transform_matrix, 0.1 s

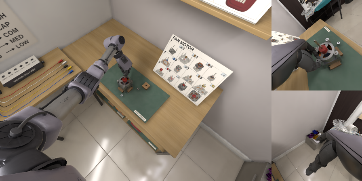R 402 -362 246, 31 13 -94, 38 -92 0, 96, tips 15 -12 123, 26 105 124, 5 106 125, -16 106 122, -40 102 103. L 521 443 102, 0 0 -100, -4 100 0, 0, tips 15 -36 124, 21 -58 125, 5 -45 62, -12 -43 56, -28 -40 51. Base. Head 43 63. Camera 206 43 833, 33 31 -89, 68 -73 0
right matrix: 0.869 0.385 0.311 0.402 0.361 -0.923 0.133 -0.362 0.338 -0.004 -0.941 0.246; gripper: 0.096; thumb: 0.015 -0.012 0.123; index: 0.026 0.105 0.124; middle: 0.005 0.106 0.125; ring: -0.016 0.106 0.122; little: -0.040 0.102 0.103
left matrix: -0.999 -0.038 0.001 0.521 -0.038 0.999 0.003 0.443 -0.002 0.003 -1.000 0.102; gripper: 0.000; thumb: 0.015 -0.036 0.124; index: 0.021 -0.058 0.125; middle: 0.005 -0.045 0.062; ring: -0.012 -0.043 0.056; little: -0.028 -0.040 0.051
base: 0.000 0.000 0.000
head: 0.754 1.101

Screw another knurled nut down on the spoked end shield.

right matrix: 0.869 0.385 0.312 0.403 0.361 -0.923 0.133 -0.362 0.339 -0.003 -0.941 0.247
left matrix: -0.999 -0.055 0.003 0.523 -0.055 0.998 0.004 0.441 -0.003 0.003 -1.000 0.103; thumb: 0.014 -0.038 0.123; index: 0.021 -0.056 0.124; little: -0.027 -0.040 0.051
